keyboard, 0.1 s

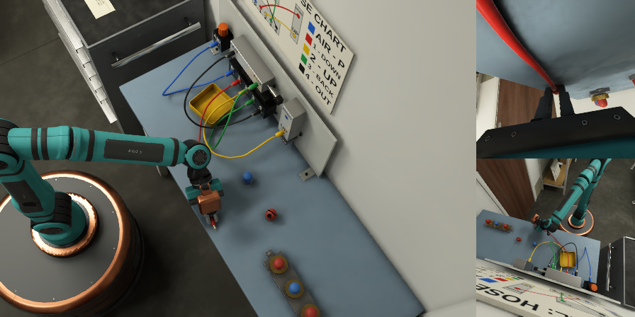R -57 1584 453, 24 66 -72, 95 0 32, 14. Camera 1600, 2 92 39, 100 -2 0

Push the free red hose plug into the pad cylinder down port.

> x13
